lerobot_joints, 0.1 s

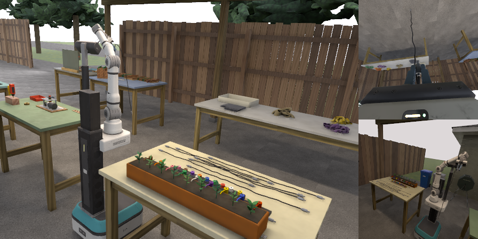R joints -77 -7 64 -48 106 61, 286 262 689, 72 -5 -69, 8 100 1, 14. Torso joints 502. Base. Camera -1237 -1692 816, 75 59 -29, 63 -78 6
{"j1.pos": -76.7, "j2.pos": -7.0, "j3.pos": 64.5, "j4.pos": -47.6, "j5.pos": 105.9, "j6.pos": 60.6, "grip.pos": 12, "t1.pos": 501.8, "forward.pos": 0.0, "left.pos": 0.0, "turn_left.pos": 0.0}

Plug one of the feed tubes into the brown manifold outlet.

{"j1.pos": -77.2, "j2.pos": -7.1, "j3.pos": 64.5, "j4.pos": -47.9, "j5.pos": 106.2, "j6.pos": 60.9, "grip.pos": 0, "t1.pos": 501.8, "forward.pos": 14.5, "left.pos": -0.2, "turn_left.pos": 0.1}
